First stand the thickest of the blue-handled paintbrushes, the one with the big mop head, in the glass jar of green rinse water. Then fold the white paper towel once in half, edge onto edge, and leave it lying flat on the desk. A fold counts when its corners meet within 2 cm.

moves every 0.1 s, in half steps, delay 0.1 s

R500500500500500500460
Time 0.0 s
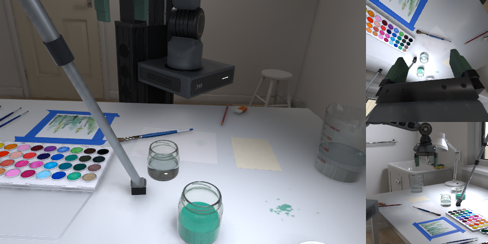C526 R467515417500600501567500574094e498449494

R504510499500494500460
R512524499500484500460
R520542497500472500500
R526560496500460500460
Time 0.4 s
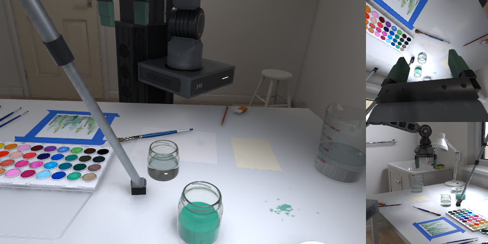C526 R469519417500600500561500579083e498449493

R531572495500452500465
R535576494500448500500
R536578496500446500500
R536580496499446498500
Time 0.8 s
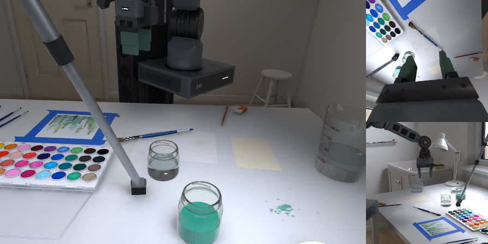C526 R477537415500600501523499597044e498451488

R536580496499448498500
R536582496498448501500
R534588495498452501500
R531594495500458500500
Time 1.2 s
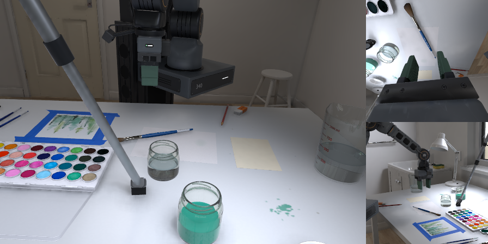C526 R485556414500600500484500599044e499455480

R524592495500468500500
R516584498499480498500
R510568500499488498500
R506548501500492500500
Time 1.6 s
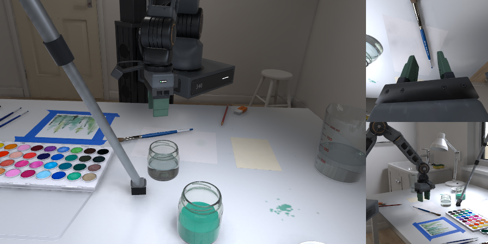C526 R488573414500600500467500594044e499460471

R503526500
R500510500
hold
hold
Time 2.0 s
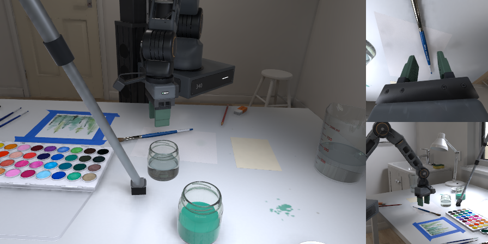C526 R489578414500600500465500594044e498463467

R500502500500500500480
R500522497498500501500
R499540496
R499542496
R499534498
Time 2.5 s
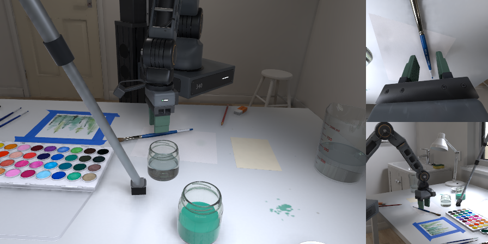C526 R489583413500600500465500594035e498466464

R500528500
R500522500
R500514500
hold
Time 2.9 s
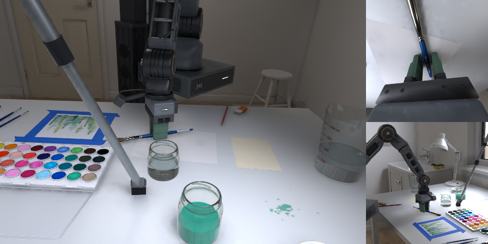C526 R489588413500600500465500594024e497469460

hold
R500502503
R501496502
R500494500
R500496500500500500476
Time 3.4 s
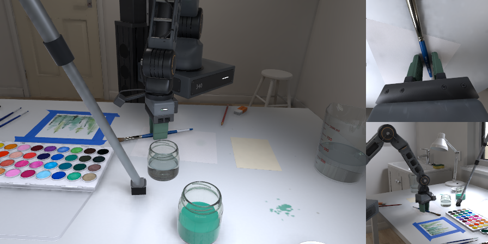C526 R489588413500600500465500594024e498469461

hold
hold
hold
hold
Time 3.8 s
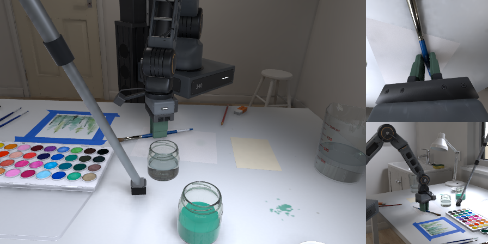C526 R489588413500600500465500594011e498469461

hold
R500494500
R502472496499502498500
R508446487498504497500
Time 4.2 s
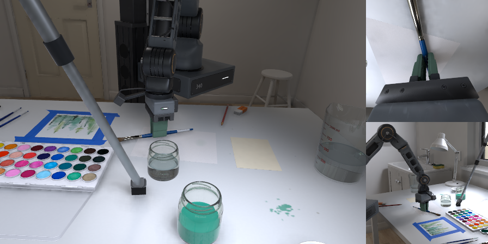C526 R489587413500600500465500594009e498469461

R525430459496514488500
R542426432493524478500
R549424415492528472500
R551422408490530470500
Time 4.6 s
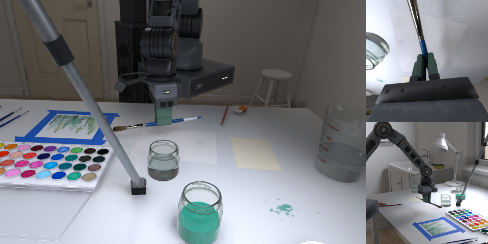C526 R495571402511599495478507597009e499464465

R549422405490532470500
R546424404490534470500
R541428400491536467500
R540432396490538465500
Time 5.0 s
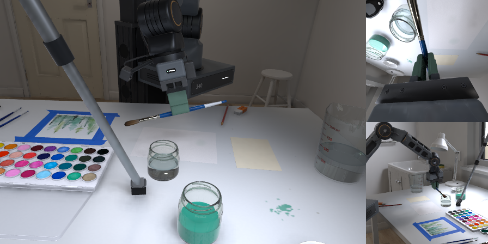C526 R505554381530594483505516599009e500467462

R540444392488538464500
R540456389488540464500
R534462388488540464500
R530464392487542465500
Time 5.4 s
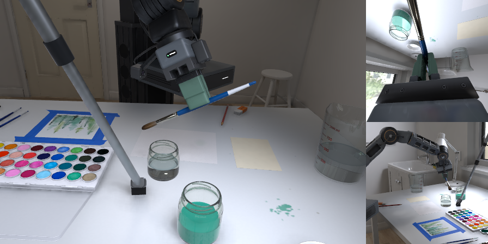C526 R513543360544583467534518592009e500474456

R525466395487542465500
R522470397488540464500
R516476407488538464500
R513484419489536468500
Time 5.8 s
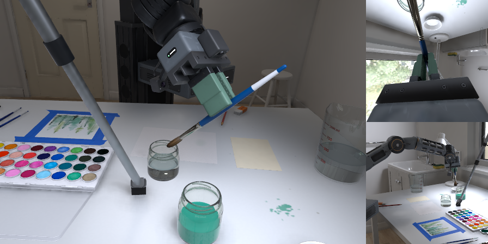C526 R519535334551565444567511574009e501491445

R510496436491532474500
R505506449492526479500
R501510464494518485500
R501510477496512491500
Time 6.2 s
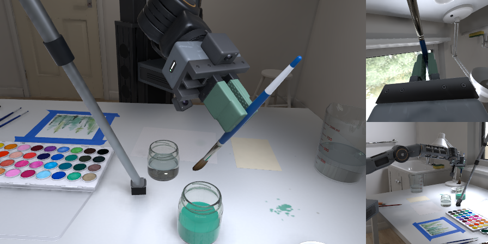C526 R520534321549551429582502557009e502503441

R501506487
R500502497499502498500
hold
R500500500
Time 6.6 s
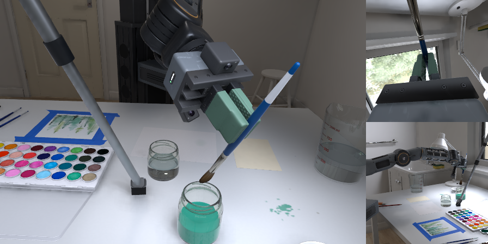C526 R520535319547549427584500554009e502505440

hold
hold
R496520505
R493542508
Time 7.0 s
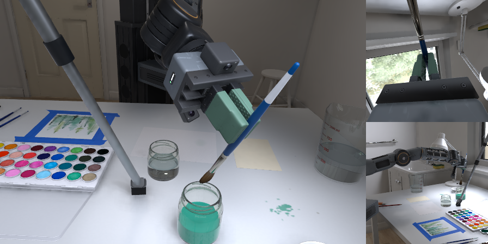C526 R520535319547548426584500554009e502504440

R491552509
R493554510
R492554513
R491552511
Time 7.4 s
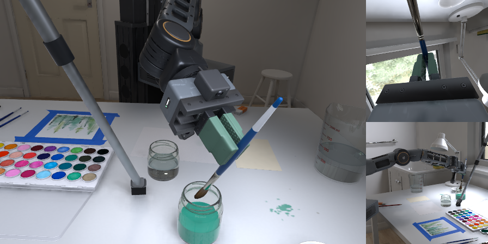C526 R519545321547548426584500554009e502504440

R494544509
R496536508
R496528508
R496522505500500500521
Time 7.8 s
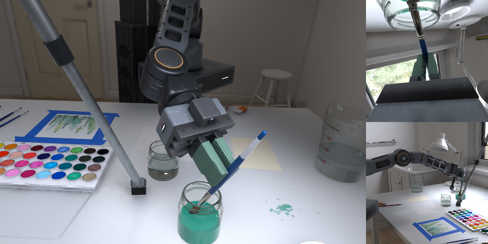C526 R518555323547548426584500554009e501505440

hold
R500504500
hold
hold
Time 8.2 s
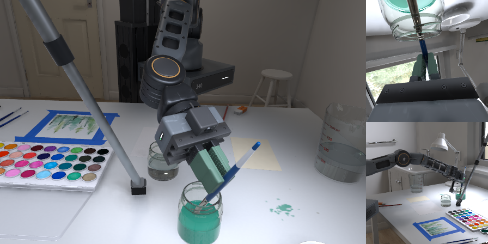C526 R517558324547548426584500554009e501505440

hold
hold
hold
hold
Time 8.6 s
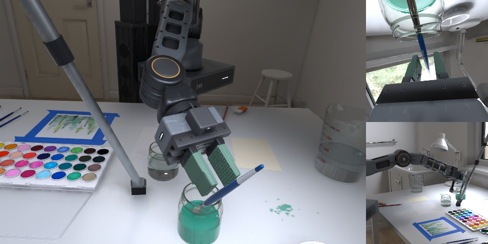C526 R517558324547548426584500554030e501506440

hold
R487482519
R474466542504502502500
R460464567512508503500
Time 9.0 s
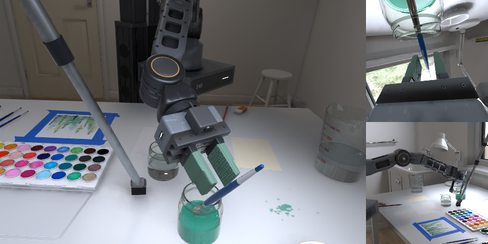C526 R515556327547549426584500554030e500497443

R449480587524514505492
R444492603536518508500
R442504610543522511500
R445520605547526513500
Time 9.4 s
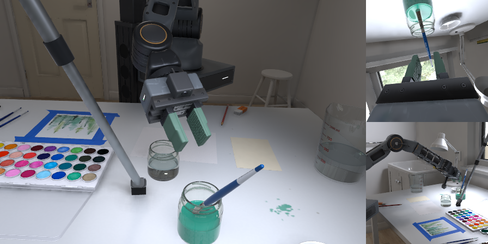C526 R505551347537565433590494544030e498476454

R452530597548526512500
R456532592549526513500
R453532591549528513500
R452534590549528513500
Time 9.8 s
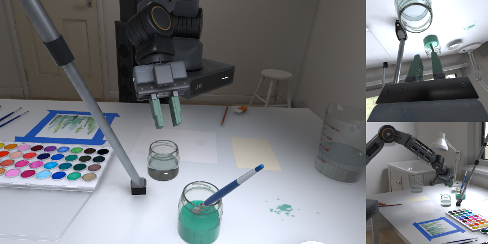C526 R496556365521585451596491526022e498469460

R453534589547526513500
R457534584544524513500
R459536580540522510500
R462546573530516508500
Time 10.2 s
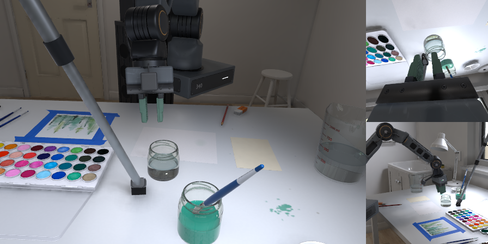C526 R487563385507598480600494504022e497467463

R465556568521512505500
R469558560514508505500
R473554554510506503500
R479544543507504502500
